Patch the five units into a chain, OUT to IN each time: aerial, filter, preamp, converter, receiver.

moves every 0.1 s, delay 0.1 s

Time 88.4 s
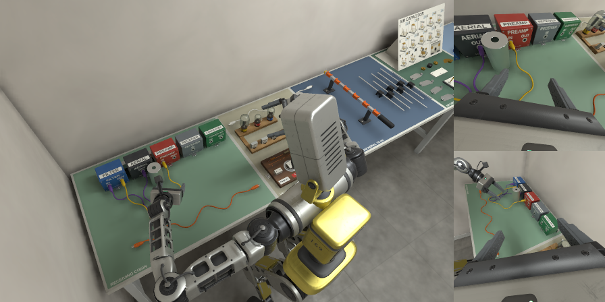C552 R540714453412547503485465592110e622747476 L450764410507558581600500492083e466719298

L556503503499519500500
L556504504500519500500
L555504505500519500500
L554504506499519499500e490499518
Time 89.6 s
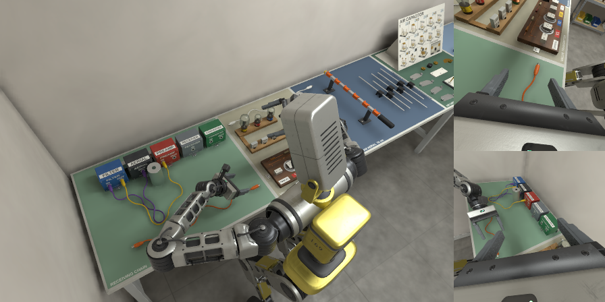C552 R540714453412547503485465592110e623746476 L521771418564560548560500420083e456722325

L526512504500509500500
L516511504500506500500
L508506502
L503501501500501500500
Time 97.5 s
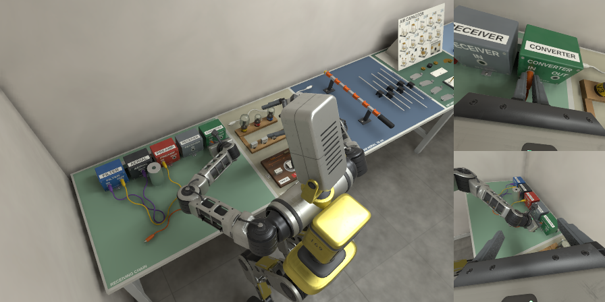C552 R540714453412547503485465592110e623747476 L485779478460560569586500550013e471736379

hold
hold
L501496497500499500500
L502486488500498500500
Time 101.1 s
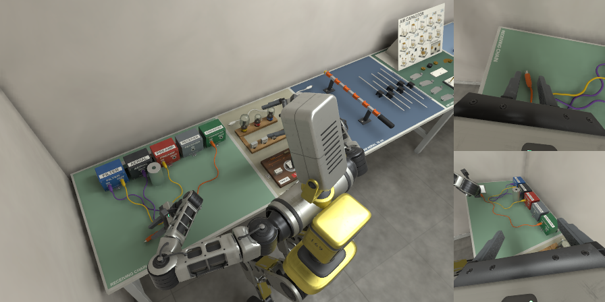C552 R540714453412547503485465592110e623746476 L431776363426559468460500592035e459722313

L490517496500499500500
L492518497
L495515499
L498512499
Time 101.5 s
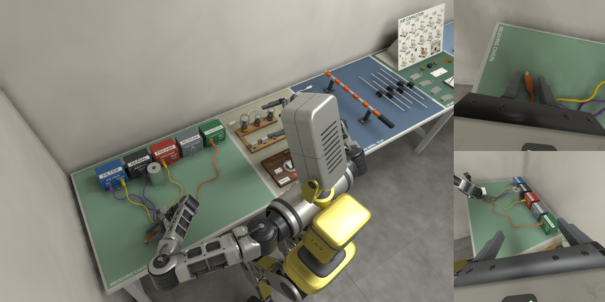C552 R540714453412547503485465592110e623746476 L427782361426559467459501591035e459723313

L499509500
L500506500
hold
hold
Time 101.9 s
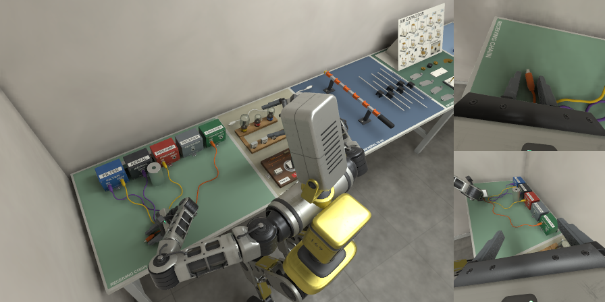C552 R540714453412547503485465592110e623746476 L426786361426559467459500591035e459725314

L500501500500500500466
hold
hold
hold
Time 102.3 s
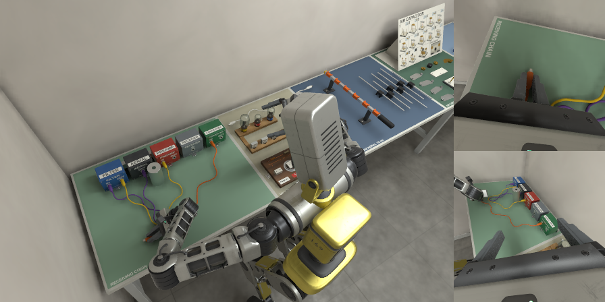C552 R540714453412547503485465592110e623746476 L426786361426558467459500591013e459725314

hold
hold
L500500500
L501491504500503500500
L502479511500508500500
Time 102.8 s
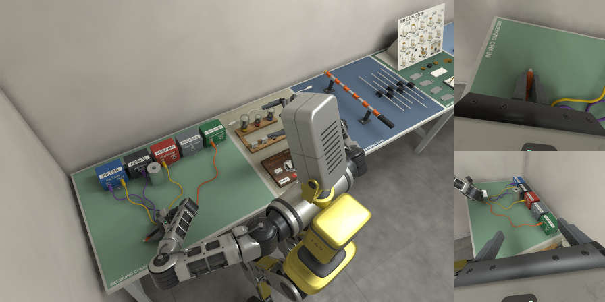C552 R540714453412547503485465592110e623746476 L427786361426559467460500592013e459725314

L504472521500512500500e499488497
L507471531500516500500
L510474539500518500500
L511478542500518500500
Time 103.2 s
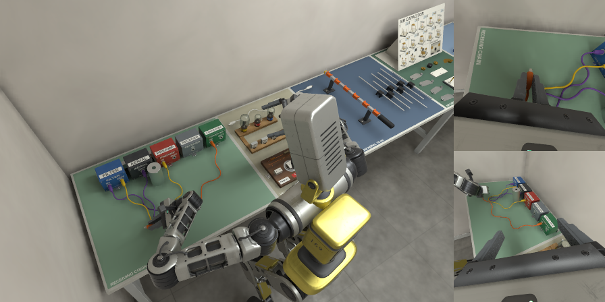C552 R540714453412547503485465592110e623746476 L429774372421559483479500598013e459721313

L511482543500518500500
L511484544501519500500
L512485545501519500500
L513485545500519500500
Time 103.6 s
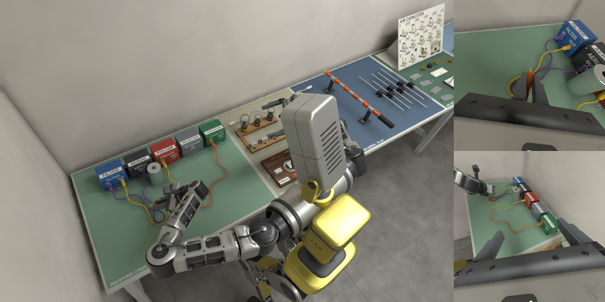C552 R540714453412547503485465592110e623746476 L434767391419559505507500600013e457719319

L513488545500518500500
L513489545500518500500e498493521
L513491544500519500500e498493518
L512494543501519500500e499495516
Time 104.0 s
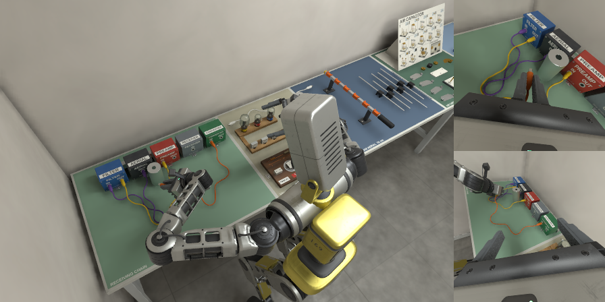C552 R540714453412547503485465592110e623746476 L439761410424559527533500594013e456717328

L511498542501518500500
L511501541500518500500
L510505539500519500500
L508509538500519500500
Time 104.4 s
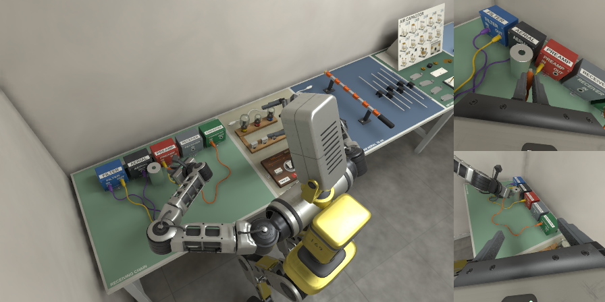C552 R540714453412547503485465592110e623746476 L444761429434559547558500582013e455716336

L506516535500519500500
L505523533501518500500
L503527527501516500500e501509511
L501529521500514500500e501508509
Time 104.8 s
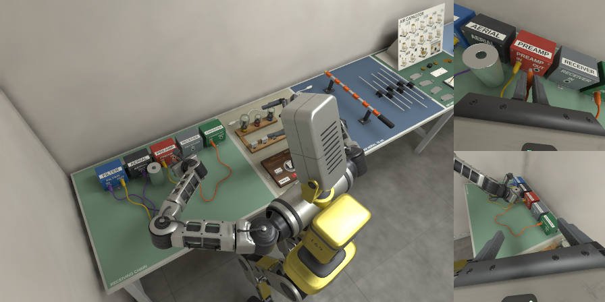C552 R540714453412547503485465592110e623746476 L446769444449558563578500563013e455719341

L499526514500511500500
L498521508500508500500
L499512504
hold
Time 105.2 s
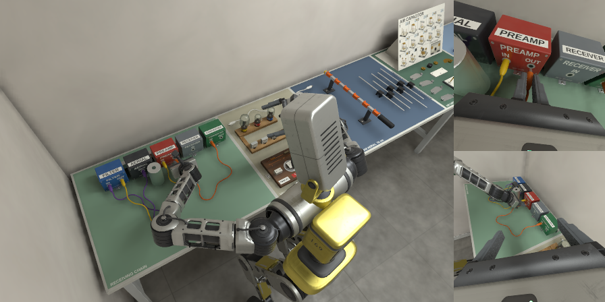C552 R540714453412547503485465592110e623746476 L446779449459558570586500551013e456723344

hold
hold
L498501502500500499500
L496501504
L496501506
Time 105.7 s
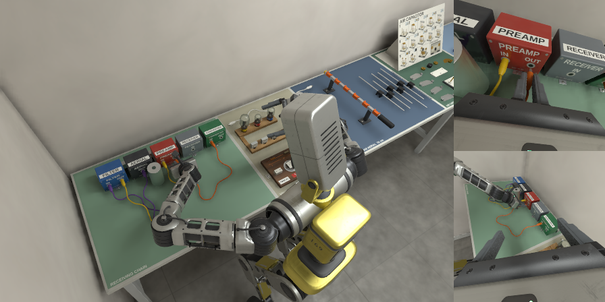C552 R540714453412547503485465592110e623746476 L446779450459559570586500551013e456723344

L497500506
L497500505
L497500505
L496500507
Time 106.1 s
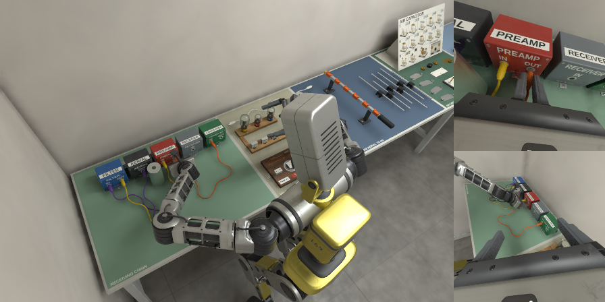C552 R540714452412547503485465592110e623746476 L444779452459559570586499550013e456723346

L495500508
L495501509
L494501510
L495501508
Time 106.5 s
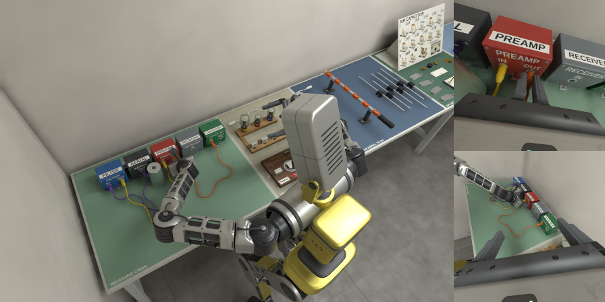C552 R540714452412547503485464592110e623746476 L443779454459559570586500551013e456723348

hold
hold
L497501505
L498501503
L499501501
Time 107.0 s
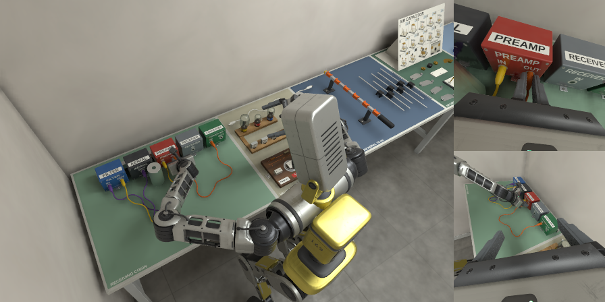C552 R540714452412547503485465592110e623746476 L443779454459559569586499551013e456723348

L500501499
L501501499
hold
hold
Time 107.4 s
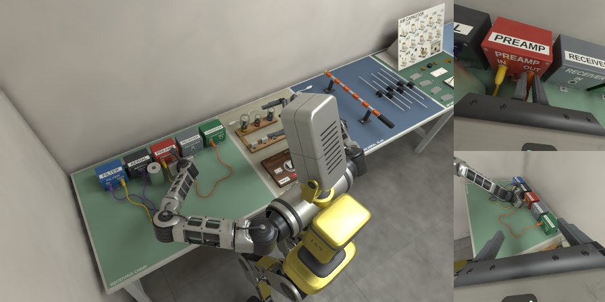C552 R540714453412547503485465592110e623746476 L443779454459558570586500551013e456724348

L501501499499500500525
hold
hold
hold
L501495496500501500500e499493497
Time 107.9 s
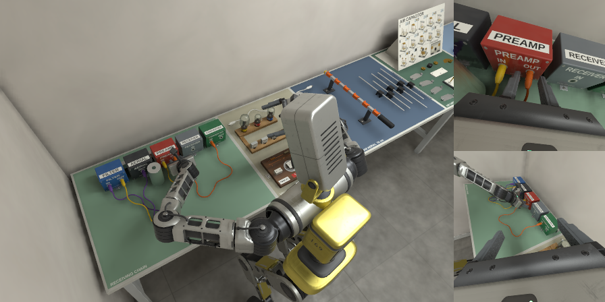C552 R540714453412547503485465592110e623746476 L444780454459559570586500551038e456724348

L505487490
L510477484500503500500
L514470479500507500500
L516466476501510500500
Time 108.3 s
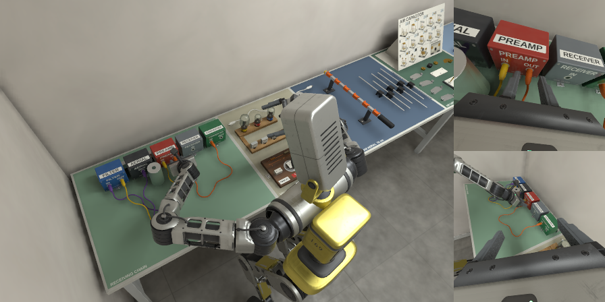C552 R540714453412547503485465592110e623746476 L446774450461559571587500549038e455720343

L517465475501512500500
L518466475500514500500e504480463
L519467475500516500500
L517471477500515500500
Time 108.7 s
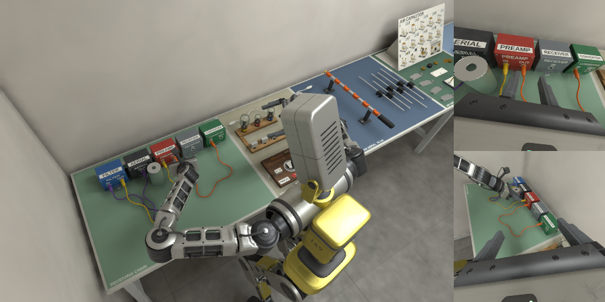C552 R540714453412547503485465592110e623746476 L453759439473558577594500533038e456712327

L514476480500513500500
L511482485500511500500
L508487490500508500500
L505492494500505500500
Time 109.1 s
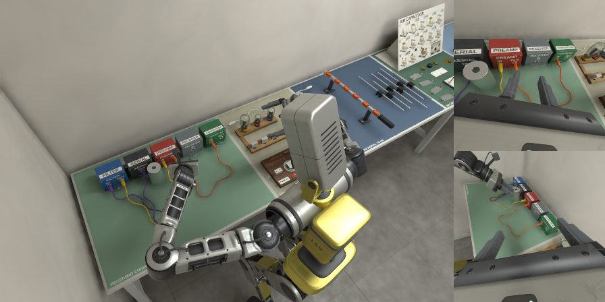C552 R540714453412547503485465592110e623746476 L460748430489558581599500514038e459709314

hold
hold
hold
hold
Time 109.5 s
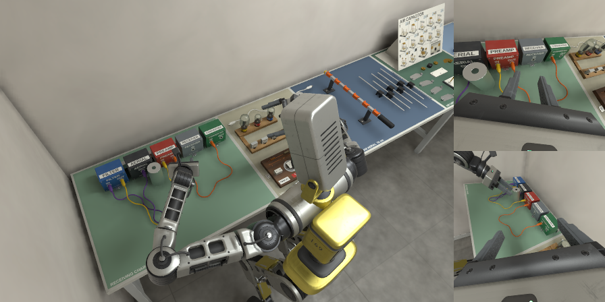C552 R540714453412547503485465592110e623746476 L461746429492558581600500509038e460709312

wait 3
B500500504
B500500516
L499500500 B500500533
R499500499 B500500549
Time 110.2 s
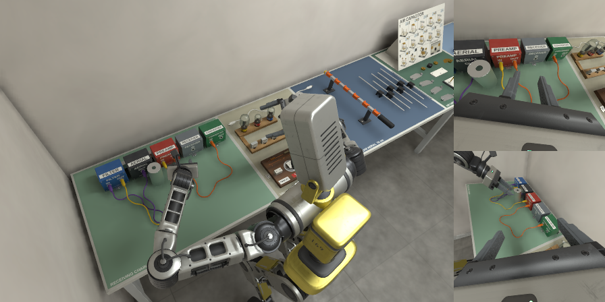C552 R537714451412547500482465592110e621746477 L459746425490558581599500513038e461709310

L499500499 B500500560
B500500565
L500500499 B500500566
B500500561
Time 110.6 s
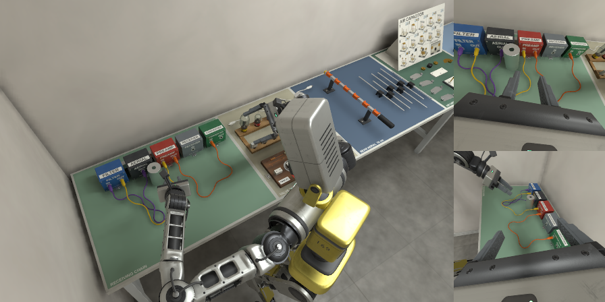C552 R522714442413547484465465587110e601746482 L449746402475558578595500530038e472709290

B500500550
B500500535
L500500501 B500500519
L500500502
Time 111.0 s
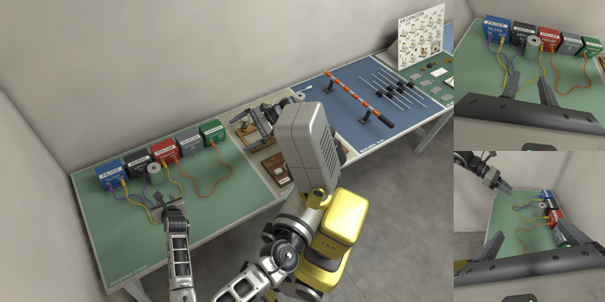C552 R511714433416547473454465581110e582746484 L445746383465558574590500543038e484709274

R501500501
hold
R500500500
hold
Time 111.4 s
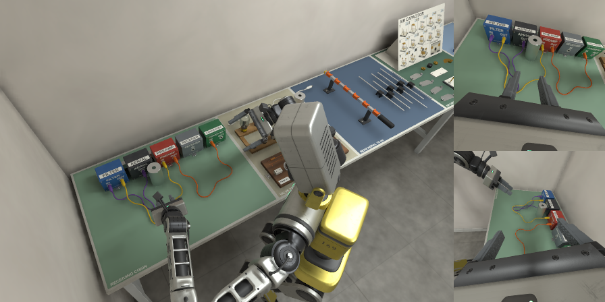C552 R511714433416547473454465581110e581746484 L445746383465558573590500543038e485709274

hold
R500500502500500500460
R500502513500500499460
R500505526499501497460
R500507539498501495482
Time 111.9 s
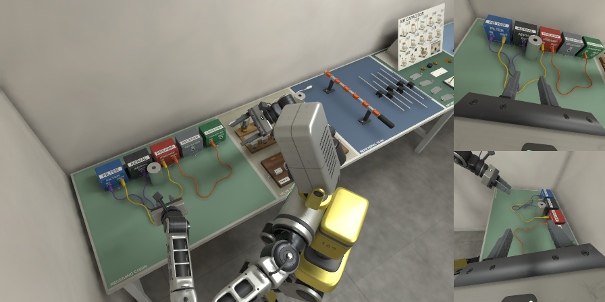C552 R511715437417548473453465581070e583747484 L445747383465558573590500543038e485709274

R499508547498501494500
R499509550498500494500
R500509550498500494500e514501501
R500510550499501494500e509499501
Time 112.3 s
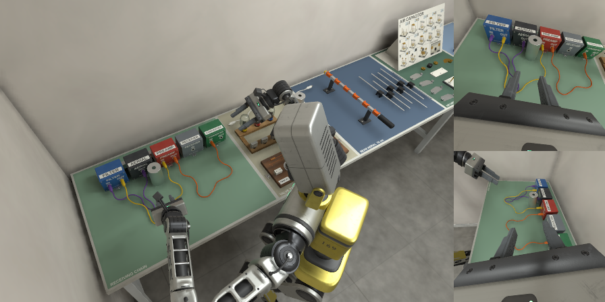C552 R511718457421554471451472583054e592748485 L445746383465558573590500543038e485709274

R499510550499501494500e506496502
R499511550498501494500e504494503
R500511550498501494500e501491504
R500512550499501494500e497490504
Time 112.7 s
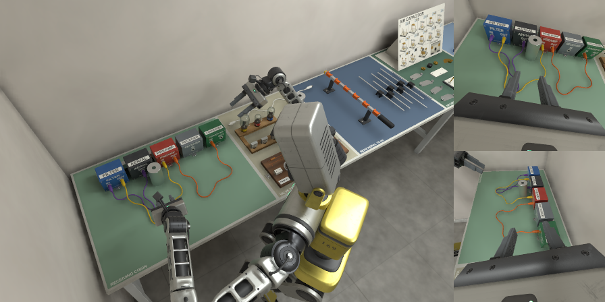C552 R510723479426560470450479584054e595747485 L445747383465558573590500543038e485709274

R500513550499501494500e494489504
R500514549499501493500
R501516549499501493500
R501518548498501493500
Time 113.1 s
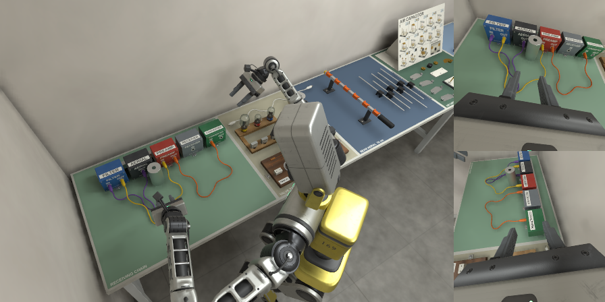C552 R510728500432566469448486584054e593742487 L445747383465558573590500543038e485709274

R501521546498500493500
R501527542499500493500
R502534536499500493500
R503542524499500493500
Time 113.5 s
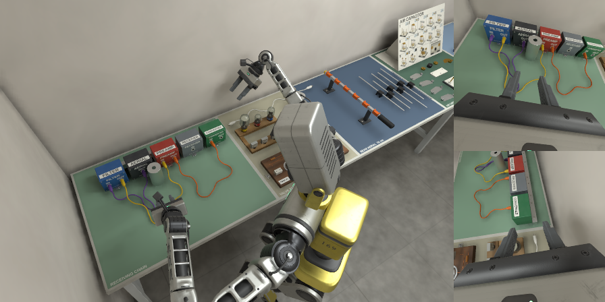C552 R511739519439572467447494584054e586734489 L445746383465558573590500543038e485709274

R503549512500500494500
R501552505500501496500
R500551502500501497500
R499545500500500498500
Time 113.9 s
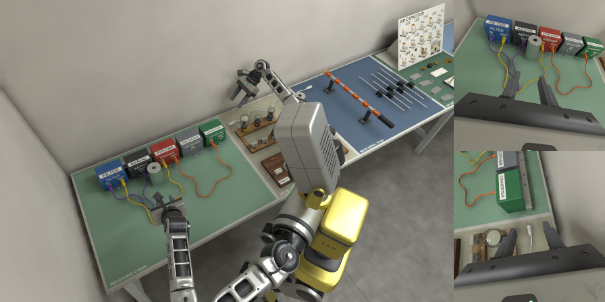C552 R512760524444575466447499585054e584737488 L445746383465558573590500543038e485709274

R498538499500500498500
R497528499
R497520499
R499510500500500500500
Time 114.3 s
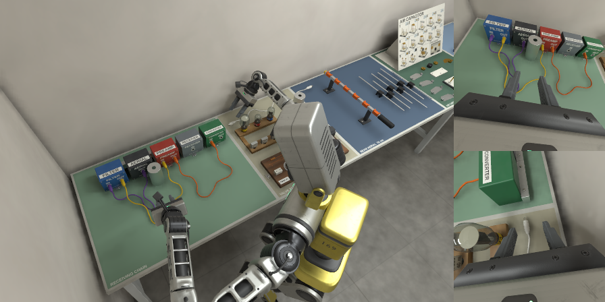C552 R511775524446577466447500585054e584742486 L445746383465558573590500543038e485709274

R500503500
Re497502499
hold
hold
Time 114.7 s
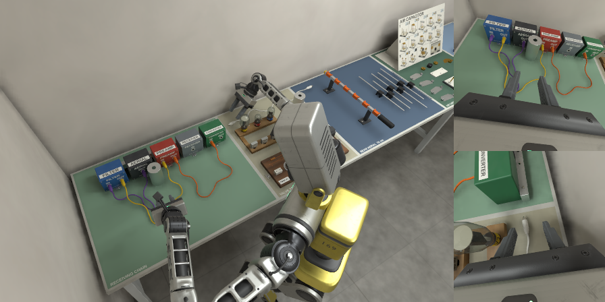C552 R511776524446577466446500584054e584743485 L445746383465558573590500543038e485709274

R496505497
R492511494
R490516493500499500500
R491517495
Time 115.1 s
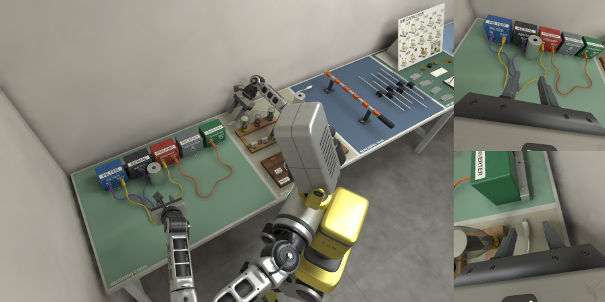C552 R509779522446577465446500584054e583745485 L445747383465558573590500543038e485709274

R494516497
R497514498
R499510499
R500506500
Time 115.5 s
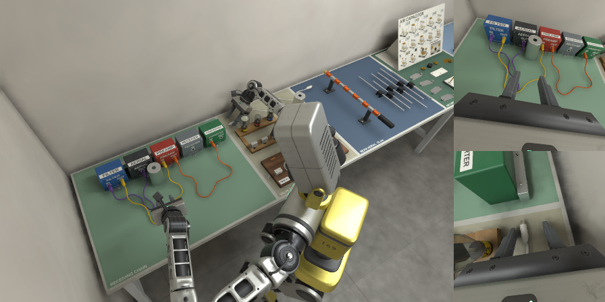C552 R506786521446577465446500584054e581747483 L445747383465558573590500543038e485709274

R500503500
hold
hold
R500502500500500500460
R500502500500500500460
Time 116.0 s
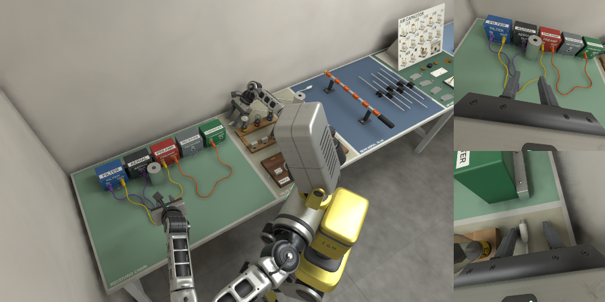C552 R506787521446576465446500584054e581747483 L445746383465558573590500543038e485709274

R500502500500500500460
R500502500500500499485
hold
hold
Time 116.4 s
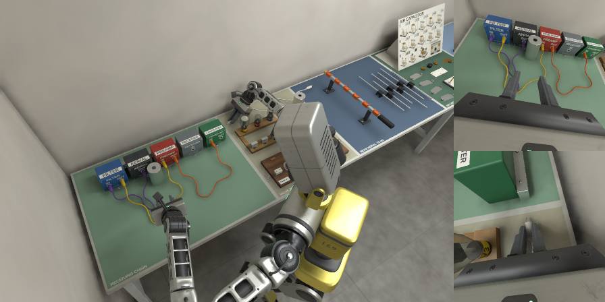C552 R507787521446577465446500584012e581747483 L445746383465558573590500543038e485709274

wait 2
R499488501500500500500
R499473501
R500457501500500501500
R501449502499501502500
